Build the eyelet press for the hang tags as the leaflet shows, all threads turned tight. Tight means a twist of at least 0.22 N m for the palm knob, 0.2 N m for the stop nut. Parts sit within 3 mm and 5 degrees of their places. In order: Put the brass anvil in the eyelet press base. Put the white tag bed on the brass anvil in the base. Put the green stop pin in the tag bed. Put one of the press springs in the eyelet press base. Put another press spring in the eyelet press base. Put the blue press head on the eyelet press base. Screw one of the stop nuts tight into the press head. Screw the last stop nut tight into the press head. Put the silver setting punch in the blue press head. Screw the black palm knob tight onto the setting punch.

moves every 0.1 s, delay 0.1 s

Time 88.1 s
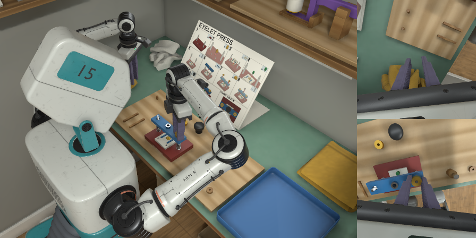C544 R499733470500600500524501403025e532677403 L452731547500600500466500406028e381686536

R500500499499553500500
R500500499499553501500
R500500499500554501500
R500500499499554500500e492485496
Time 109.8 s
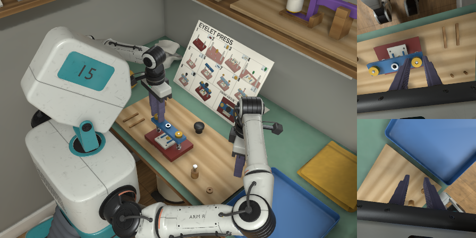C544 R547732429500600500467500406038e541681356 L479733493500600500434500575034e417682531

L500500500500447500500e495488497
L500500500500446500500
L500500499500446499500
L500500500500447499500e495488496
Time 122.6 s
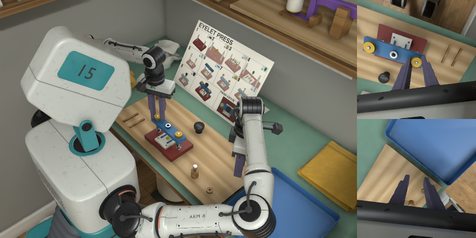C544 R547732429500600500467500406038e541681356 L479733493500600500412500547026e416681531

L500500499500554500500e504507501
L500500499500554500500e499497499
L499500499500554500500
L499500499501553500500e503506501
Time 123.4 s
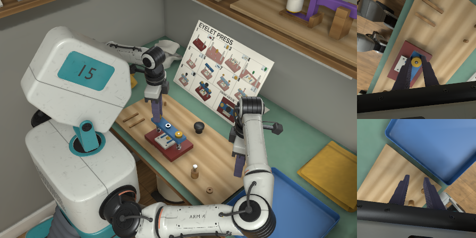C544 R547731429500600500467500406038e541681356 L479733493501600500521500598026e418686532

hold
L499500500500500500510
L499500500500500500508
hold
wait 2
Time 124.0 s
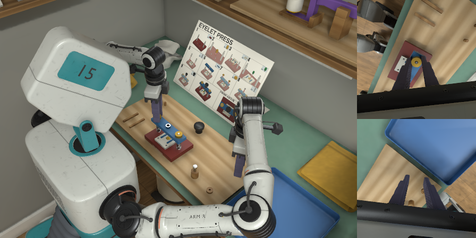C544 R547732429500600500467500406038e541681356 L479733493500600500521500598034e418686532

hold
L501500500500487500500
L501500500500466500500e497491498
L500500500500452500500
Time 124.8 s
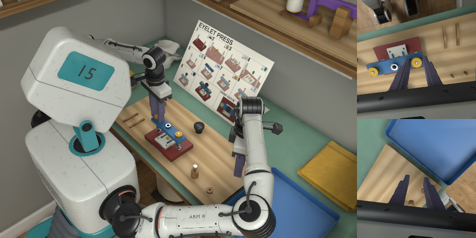C544 R547732429500600500467500406038e541681356 L479733493500600500434500575034e416681531

L500500500500447500500
L500500500500447499500e495488496
L500500500500447500500
L500500500500446500500
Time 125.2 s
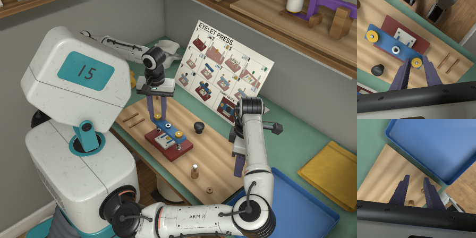C544 R547732429500600500467500406038e541681356 L479733493500600500400500505034e414676529

L500500500500446500500e496488495
L500500500500447500500
L500500500500447499500e495487494
L500500500500447500500
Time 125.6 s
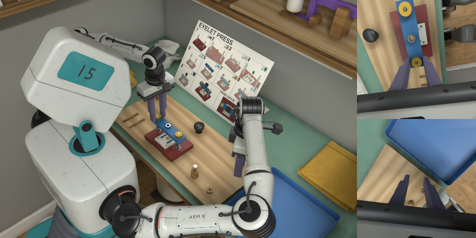C544 R547731429500600500467500406038e541681356 L479733493500600500428500431034e413672527

L500500500500446500500e496487493
L500500500500446500500
L500500499500447499500e495486492
L500500500500447499500
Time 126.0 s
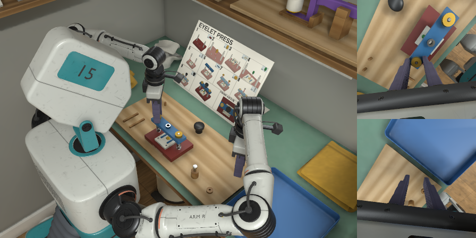C544 R547731429500600500467500406038e541681356 L479733493500600501500501400034e411666524

L499500500499447500500e496486491
L500500500499446500500
L500499500500446500500e497485488
L500500500500447500500
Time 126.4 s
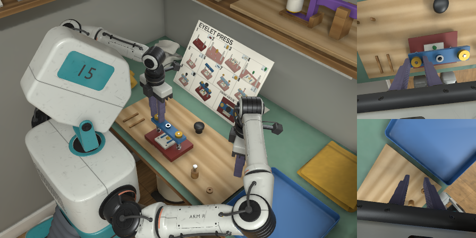C544 R547731429500600500467500406038e541681356 L479733493500600500572500431034e410660520

L500500500500447499500e496485486
L500500500500447499500
L500499500500447500500e499494494
L500500500500459500500
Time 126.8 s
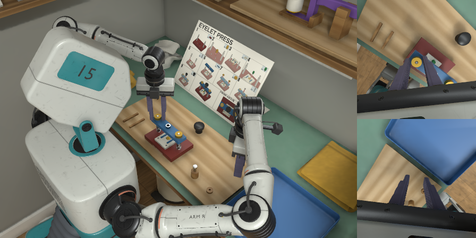C544 R547731429500600500467500406038e541681356 L479733493500600501600500504034e408654514

L500501500500480500500
hold
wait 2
L500500500500500500466
hold
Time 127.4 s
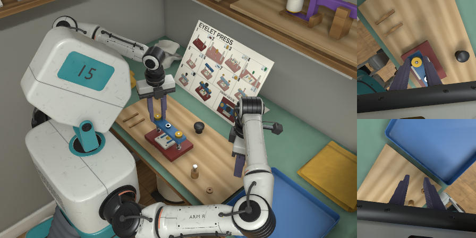C544 R547731429500600500467500406038e541681356 L479733493500600501595500531034e408653513

hold
hold
hold
hold
L500500500500512500500
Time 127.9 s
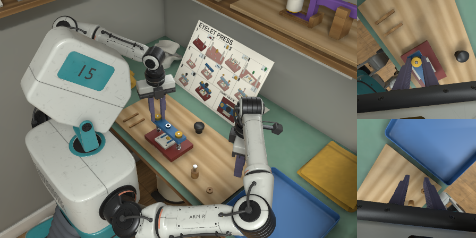C544 R547732429500600500467500406038e541681356 L479733493500600501595500531026e408653513

L500500500500533500500
L500500500500548500500e502513513
L500500500500553500500
L500500500500554500500e503514512
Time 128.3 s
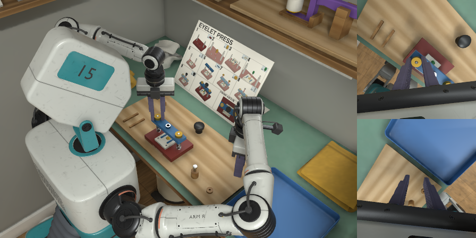C544 R547731429500600500467500406038e541681356 L479733493500600501599500489026e409656517

L500500500500554501500
L500500500500553501500
L501500500500553501500e504513508
L501500500500553500500
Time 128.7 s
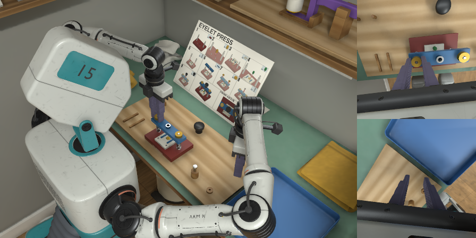C544 R547731429500600500467500406038e541681356 L479733493500600500561500421026e410663522

L501500500500553500500
L501500500500554500500e504511507
L501500499500554500500
L501500499500554500500
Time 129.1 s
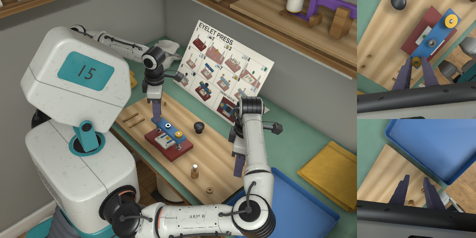C544 R547731429500600501467500406038e541681356 L479733493500600500485500401026e412669526

L501500499500553500500e504511505
L501500499500553500500
L501500499500554500500
L501500499500554500500e504510503
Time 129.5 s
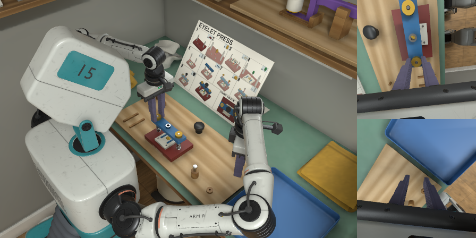C544 R547731429500600500467500406038e541681356 L479734493500600500418500442026e413674528

L500500499500553500500
L500500499500553500500
L500500499500554500500e504510503
L500500499500554500500
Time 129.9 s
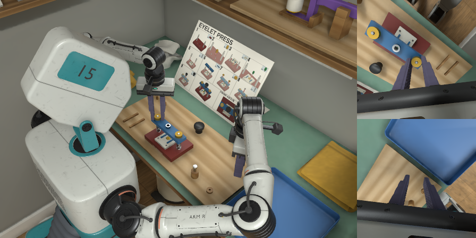C544 R547732429500600500467500406038e541681356 L479734493500600500402500519026e415679530

L500500499500554500500e504509502
L500500499500554501500
L499500499500553501500
L499500499500553500500e503508502
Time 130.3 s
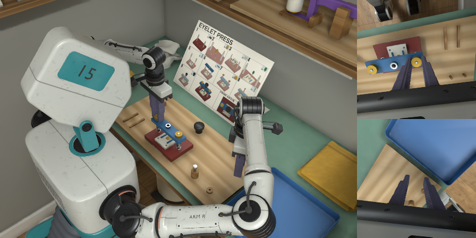C544 R547732429500600500467500406038e541681356 L479734493500600500446500584026e417684531

L499500499501554500500
L499500499501542500500
L499500500500520501500
hold
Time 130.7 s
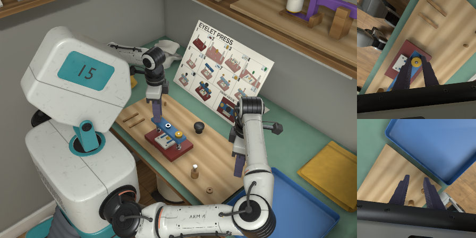C544 R547732429500600500467500406038e541681356 L479734493501600500516500599026e419687532

hold
L499500500500500500510
L499500500500500500508
hold
hold
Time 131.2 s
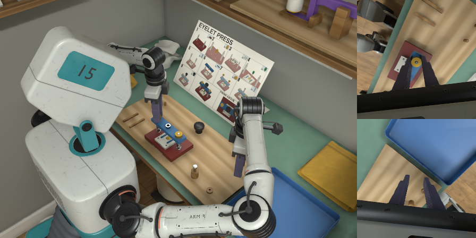C544 R547732429500600500467500406038e541681356 L479734493501600500521500598027e419688532

hold
hold
L500500500500496500500
L500500500500478500500e498492498
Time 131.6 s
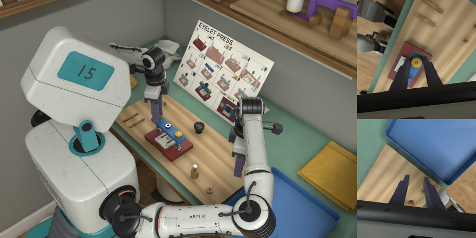C544 R547732429500600500467500406038e541681356 L479734493500600500520500598034e419688532

L500500500500458500500
L500499500500448500500
L500500500500446500500
L501500500500446500500e496490498
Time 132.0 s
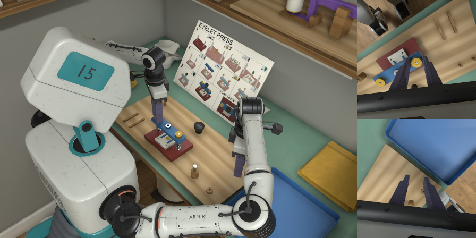C544 R547731429500600500467500406038e541681356 L479734493500600500459500591034e418685531

L500500500500447500500
L500499500500447499500e495488497
L500500500500447499500
L500500500500447500500e495488497
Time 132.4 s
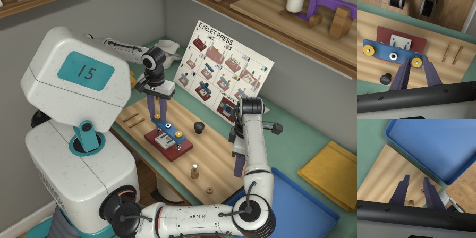C544 R547731429500600500467500406038e541681356 L479734493500600501406500534034e416680530

L500500500500446500500
L500500500500446500500
L500500499499447500500e495488495
L500500500500447499500
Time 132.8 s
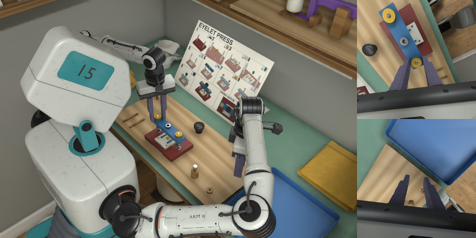C544 R547732429500600500467500406038e541681356 L479734493500600500410500456034e414676529

L500500500500446500500
L500500500500446500500e496488495
L500500500500447500500
L500499500500447499500e495487493
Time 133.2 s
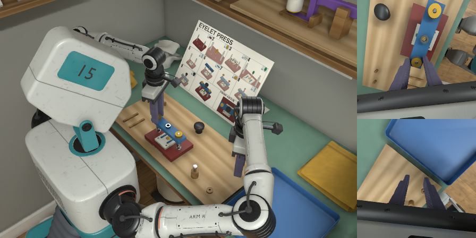C544 R547731429500600500467500406038e541681356 L479734493500600501470501405034e412670527

L500500500499447500500
L500500500499447500500e496487492
L500500500500446500500
L499500500500446500500
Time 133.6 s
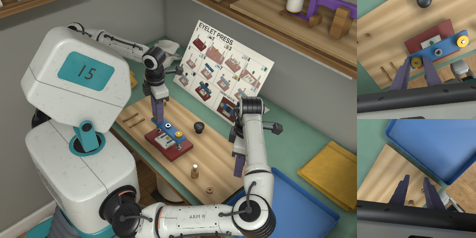C544 R547731429500600500467500406038e541681356 L479734493500600500548500412034e411665523

L500500500500447499500e496485490
L500500500500447499500
L500500499500447500500e497485487
L500500500500447500500
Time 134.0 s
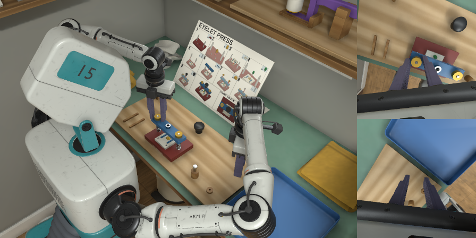C544 R547731429500600500467500406038e541681356 L479734493500600501597500474034e409659519

L500499500500450500500
L500499500500469499500e498490492
L500500500500489499500
hold
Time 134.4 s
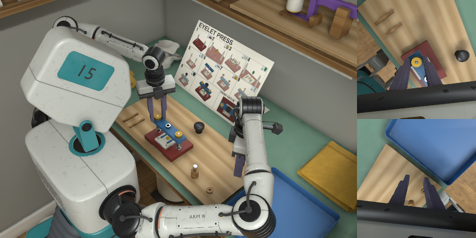C544 R547731429500600501467500406038e541681356 L479733493500600501595500531034e408654514

hold
L501500500500501500466
hold
L500500500
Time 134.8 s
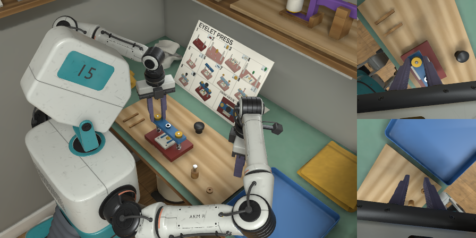C544 R547732429500600500467500406038e541681356 L479734493500600501595499531032e408653514

hold
L500500500500503500500
L500500500500522500500
L500500500500542501500e502512511
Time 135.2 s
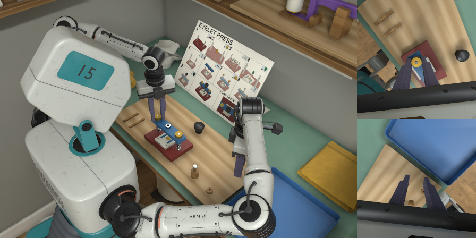C544 R547731429500600500467500406038e541681356 L479734493500600501597499525026e408653514

L500500500500551501500
L500500500500552501500e503514512
L500500500500552501500
L500500500500552501500e504513509
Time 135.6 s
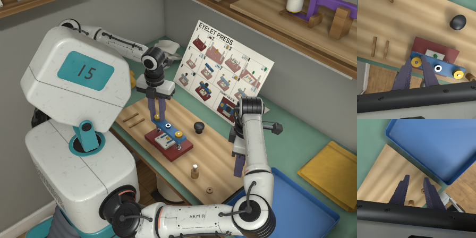C544 R547731429500600501467500406038e541681356 L479734493501600500588500452026e409659520

L500500500500552501500
L501500500500553501500
L501500500500553500500e505512507
L501500500500552500500
